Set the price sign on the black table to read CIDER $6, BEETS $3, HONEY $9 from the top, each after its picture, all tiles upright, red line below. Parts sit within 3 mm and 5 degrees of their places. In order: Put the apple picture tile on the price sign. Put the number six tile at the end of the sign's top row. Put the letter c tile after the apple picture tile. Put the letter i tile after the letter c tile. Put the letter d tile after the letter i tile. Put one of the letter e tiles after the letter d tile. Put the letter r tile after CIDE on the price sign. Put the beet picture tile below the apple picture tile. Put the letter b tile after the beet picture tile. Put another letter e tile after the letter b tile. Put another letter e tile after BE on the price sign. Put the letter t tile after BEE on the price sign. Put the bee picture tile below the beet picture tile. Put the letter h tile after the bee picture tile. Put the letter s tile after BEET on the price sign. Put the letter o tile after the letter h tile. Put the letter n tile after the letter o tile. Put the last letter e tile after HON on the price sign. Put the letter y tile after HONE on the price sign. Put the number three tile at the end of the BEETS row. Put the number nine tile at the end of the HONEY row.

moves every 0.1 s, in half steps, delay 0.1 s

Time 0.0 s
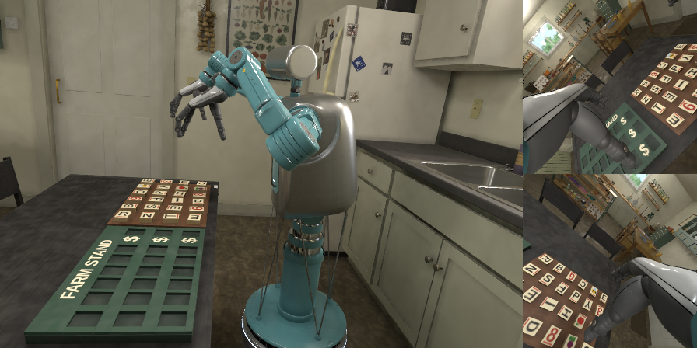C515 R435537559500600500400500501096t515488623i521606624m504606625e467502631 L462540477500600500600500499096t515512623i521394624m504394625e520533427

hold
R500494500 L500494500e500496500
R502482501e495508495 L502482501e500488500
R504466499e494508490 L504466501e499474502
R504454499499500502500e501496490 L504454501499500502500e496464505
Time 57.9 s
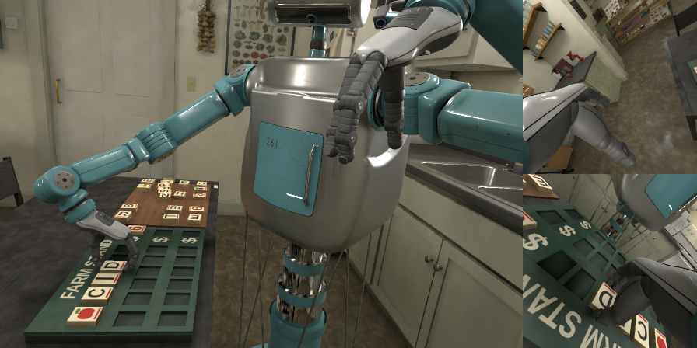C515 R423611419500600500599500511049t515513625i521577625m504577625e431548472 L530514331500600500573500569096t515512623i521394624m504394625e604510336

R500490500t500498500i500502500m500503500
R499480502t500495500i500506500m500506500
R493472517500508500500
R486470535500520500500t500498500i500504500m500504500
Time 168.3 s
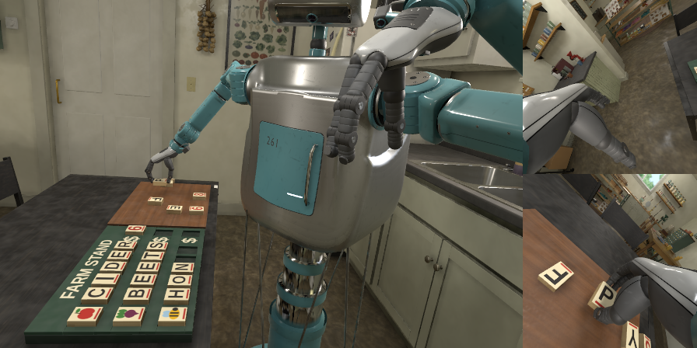C515 R409605560500600500400500491045t515517624i521577625m504577625e476500567 L530514331500600500573500569096t515512623i521394624m504394625e604510336

R502534480t500509499
R500532494i500494499
R500528500m500497499
R500522500t501509499
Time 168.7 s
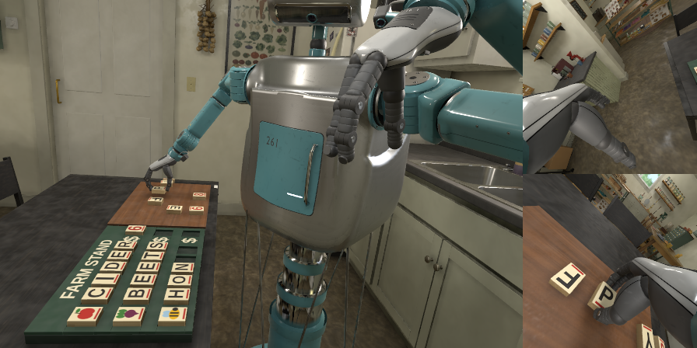C515 R409611557500600500400500493046t515516624i521576625m504577626e475506567 L530514331500600500573500569096t515512623i521394624m504394625e604510336

R500516500
R501512502t500506500i500496500m500498500
R500508500t500502500i500499500m500499500
Rt500499500i500501500m500501500
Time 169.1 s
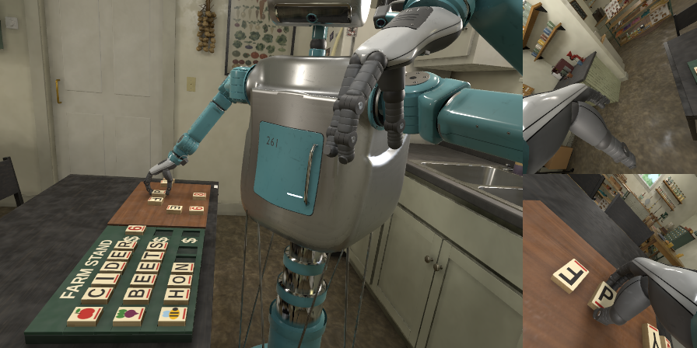C515 R409614557500600500400500493047t515515625i521577625m504577625e475509567 L530514331500600500573500569096t515512623i521394624m504394625e604510336

Ri500501500m500501500
Rt500499500i500502500m500502500
R499488502t500498500i500502500m500503500
R500478500t500495500i500505500m500506500
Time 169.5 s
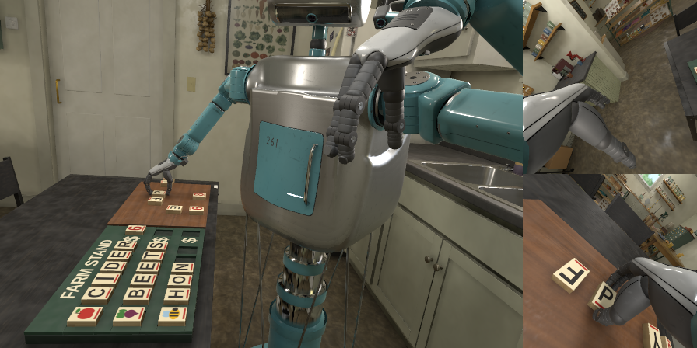C515 R409613557500600500400500493051t515514625i521579625m504580625e475508567 L530514331500600500573500569096t515512623i521394624m504394625e604510336

R502472501i500505500
R502474501
R500484500
hold
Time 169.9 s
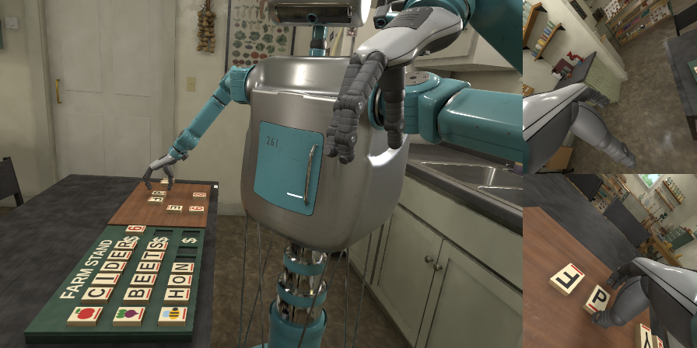C515 R409608557500600500400500493060t515509625i521584625m504584625e475503567 L530514331500600500573500569096t515512623i521394624m504394625e604510336

hold
hold
R500494500
R501486496
R510480486
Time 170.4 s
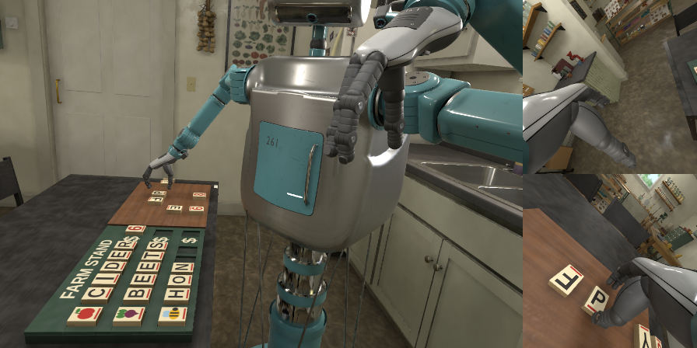C515 R409607557500600500400500493060t515509625i521584625m504584625e475502567 L530514331500600500573500569096t515512623i521394624m504394625e604510336

R521478471
R538480446e515474500
R553488424500498500500e516480501
R562498407
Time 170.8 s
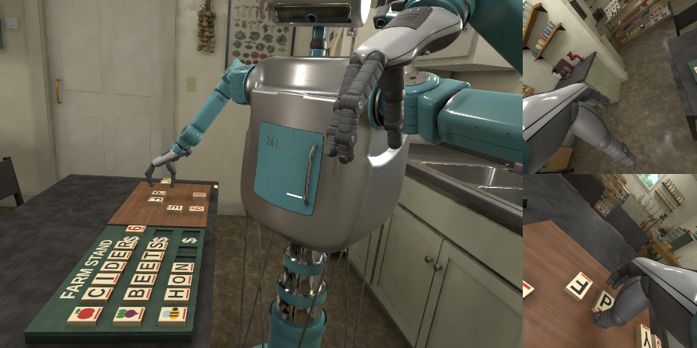C515 R416603546500600500400500492060t515509625i521584625m504584625e478497567 L530514331500600500573500569096t515512623i521394624m504394625e603511336

R565510404
R561520411
R551526421e493538502
R537524444501498498500e450516492
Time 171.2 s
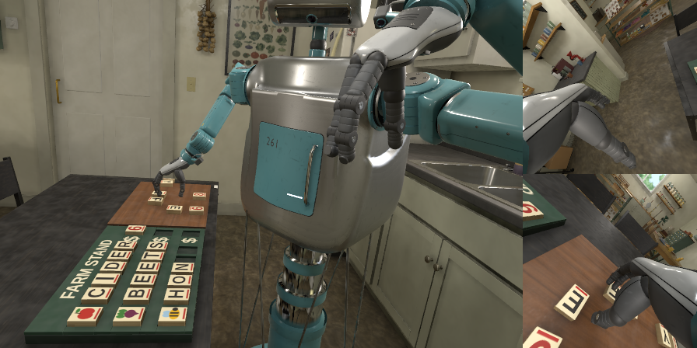C515 R429607527500600500400500492060t515509625i521584625m504584625e480503567 L530514331500600500573500569096t515512623i521394624m504394625e603511336

R524518465e393484474
R514512481498498499500e406480473
hold
hold
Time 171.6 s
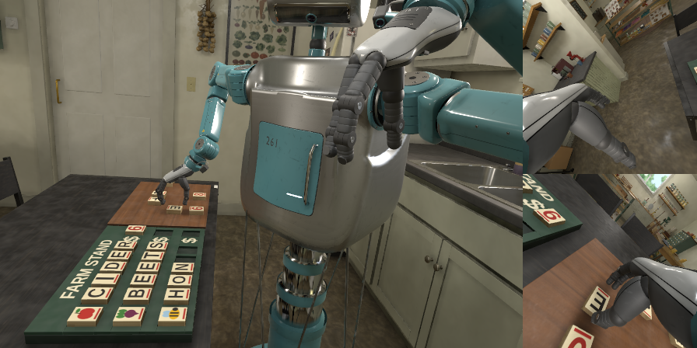C515 R432609522500600500400500491060t515509625i521584625m504584625e464501564 L530514331500600500573500568096t515512623i521394624m504394625e604510336

hold
R499510502e479502492
R501518502500502500500e457506482
R502522501e448508477
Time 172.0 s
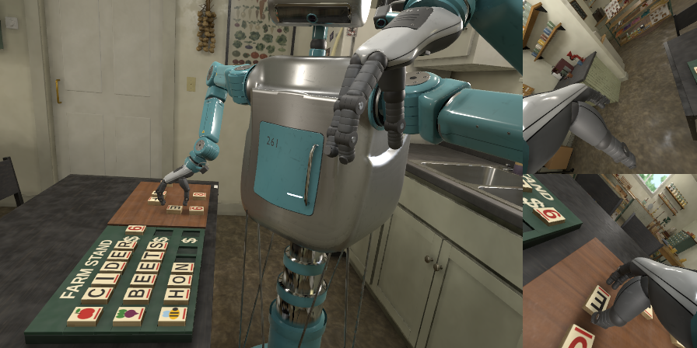C515 R432611522500600500400500491060t515509625i521584625m504584625e460501562 L530514331500600500573500569096t515512623i521394624m504394625e603511336

R500522500t500504500i500497500m500497500e451512476
R500516500t500506500i500495500m500495500e460506480
R500510500i500495500m500495500
Rt500504500i500495500m500495500
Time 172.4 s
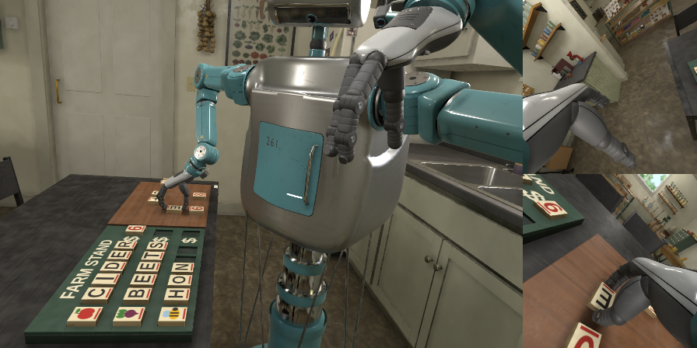C515 R432615522500600500400500492051t515514625i521580625m504580625e452503558 L530513331500600500573500569096t515512623i521394624m504394625e604510336

R500500500t500499500i500499500m500499500
R501486498t500508499i500495499m500497499e504488501
R501474498500498500500t501520496i500488498m500494498e513476506
R500464494500488500500t502528494i499483497m500491498e524466511
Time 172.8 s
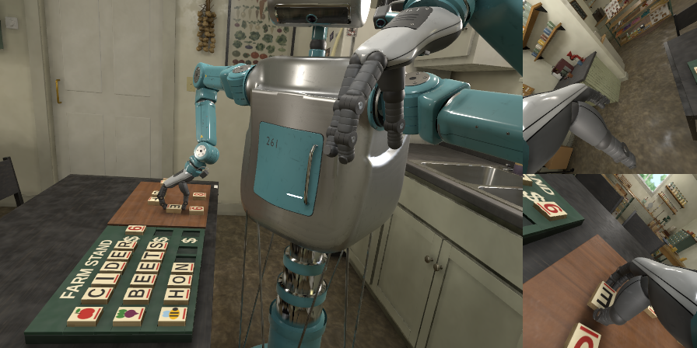C515 R432612522500600500400500491046t515517624i521577625m504578625e453500558 L530514331500600500573500569096t515512623i521394624m504394625e603511336

R500460485500476500500t502523495i499485497m500492498
R501460473500456500500t502521496i499485498m500491499
R501466461500438500500t501517497i500488498m500493499
R502474449500424500500t501515498i500489499m500494499
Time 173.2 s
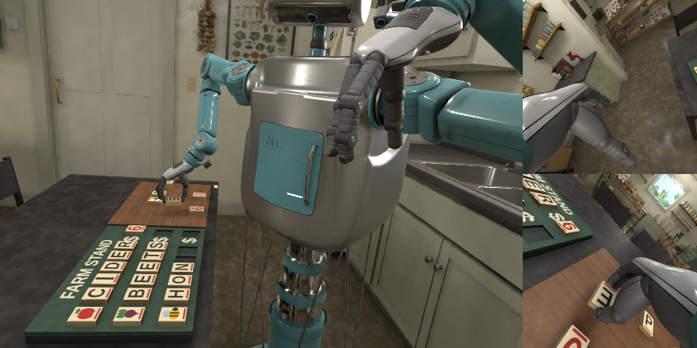C515 R432604517500600500408500462045t515517624i521576625m504577625e459492560 L530514331500600500573500569096t515512623i521394624m504394625e604510336

R504482443500416500500t500512498i500492499m501495499
R506488441500414500500t500510499i500493499m501496499
R507494440498412499500t500508499i500494499m500497499
R510498436498412499500t500507499i500495499
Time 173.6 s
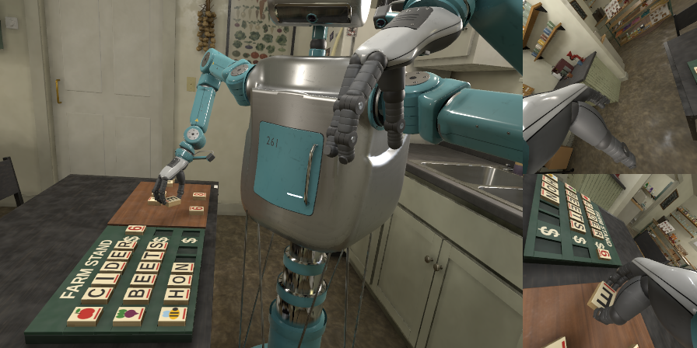C515 R433601504500600500449500414046t515516624i521576625m504577625e458492560 L530514331500600500573500569096t515512623i521394624m504394625e604510336

R512500437501412498500
R515500433501412498500
R516498428500412500500t501510499i500494500
R519498424500414500500t501512498i500494499
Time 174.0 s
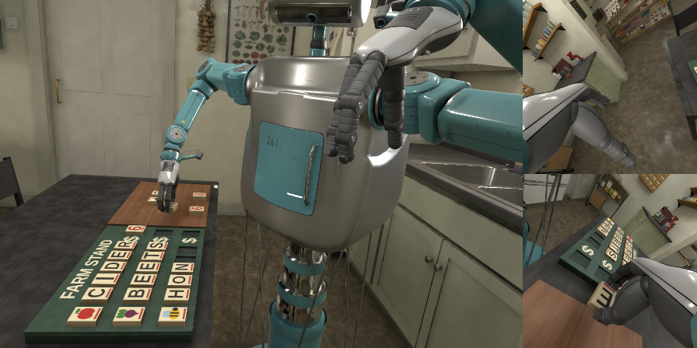C515 R436601490499600500512500401046t515515624i521576625m504577625e451501558 L530513331500600500573500569096t515512623i521394624m504394625e604510336

R524500422501414498500i500493499
R527500418501412498500t501511499
R533500414499412498500m500496499
R538500409500412500500
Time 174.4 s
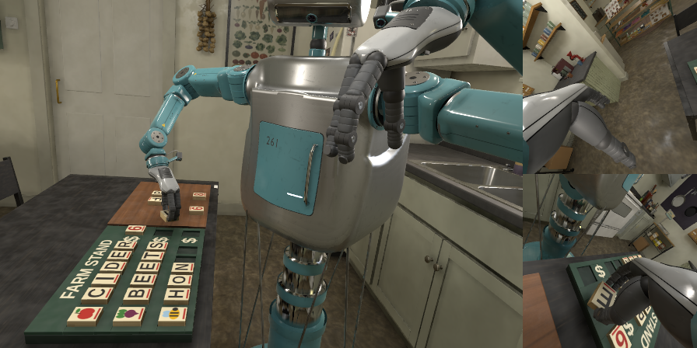C515 R442601472500600500570500429046t515516624i521576625m504577625e433510542 L530514331500600500573500569096t515512623i521394624m504394625e604510336

R544500402500414500500e418540371
R551500394500418500500e425534346
R558500392500422500500e443530334
R561504401500434500500e468530343
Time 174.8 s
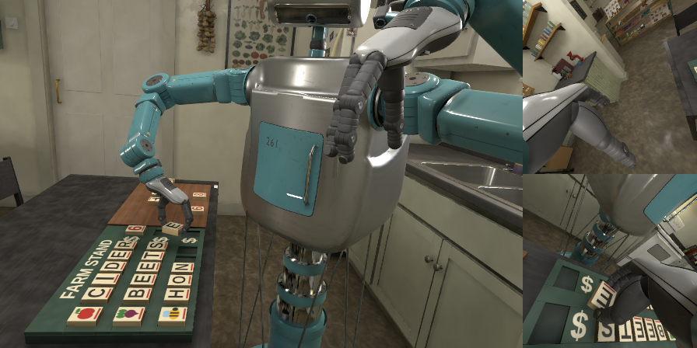C515 R452601450500600500598500483046t515516624i521576625m504577625e418518511 L530514331500600500573500569096t515512623i521394624m504394625e603511336

R555510416500450500500e487528363
R542518439500468500500e499524402
R527522462498482499500t500510499i499494499m500497500e505520437
R513524483498492499500
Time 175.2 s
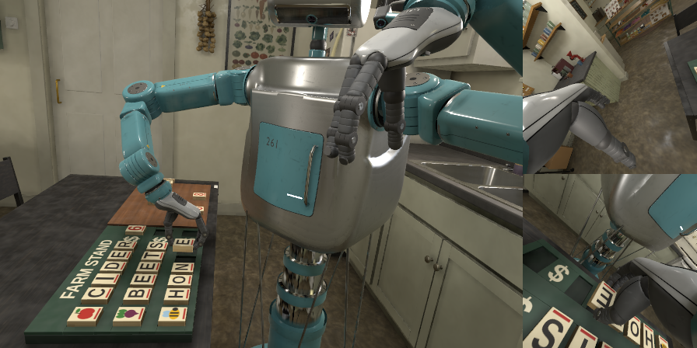C515 R461605436500600500600500510046t515516624i521576625m504577625e416523489 L530514331500600500573500569096t515512623i521394624m504394625e603511336

R505522495
R500514500t501509499
hold
hold
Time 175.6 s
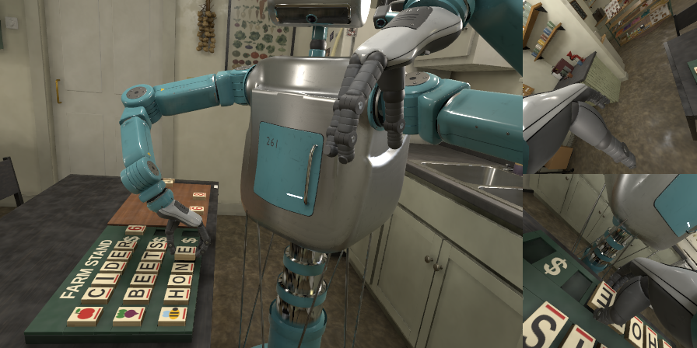C515 R461608436500600500599500511046t515516624i521576625m504577625e417525487 L530514331500600500573500569096t515512623i521394624m504394625e603511336

hold
R500504500
R502510499
R502514499
R500514500t500507499i500496499m500498499
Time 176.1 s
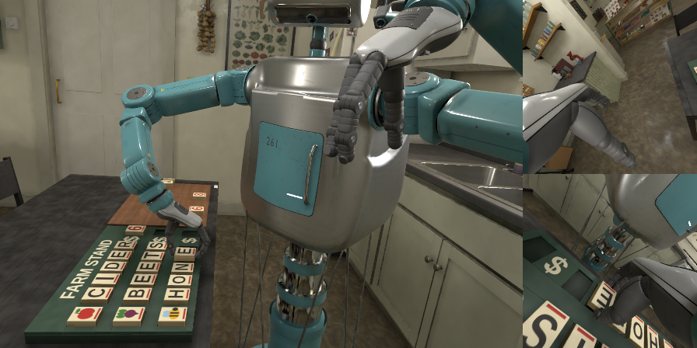C515 R462609436500600500599500511046t515516624i521576625m504577625e417526487 L530514331500600500573500569096t515512623i521394624m504394625e603511336

R500510500t500502500i500499500m500499500
R500506500t500499500i500501500m500501500
Rt500499500i500501500m500501500
Rt500498500i500502500m500502500
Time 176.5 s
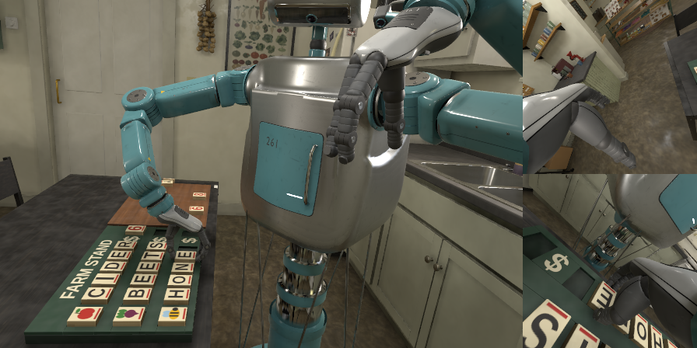C515 R462611436500600500599500511048t515514625i521578625m504578625e418527486 L530514331500600500573500569096t515512623i521394624m504394625e603511336

R500490500t500498500i500502500m500503500
R499480504t500495500i500505500m500506500
R493474517500504500500i500505500
R486470534500508500500
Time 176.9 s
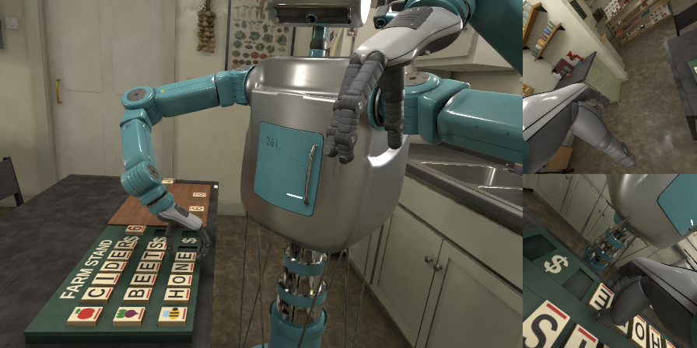C515 R461608436500600500599500510056t515511625i521582625m504583625e417524489 L530514331500600500573500569096t515512623i521394624m504394625e603511336

R476470564500516500500
R468474593501524498500
R460482611501532498500
R457488623500538500500
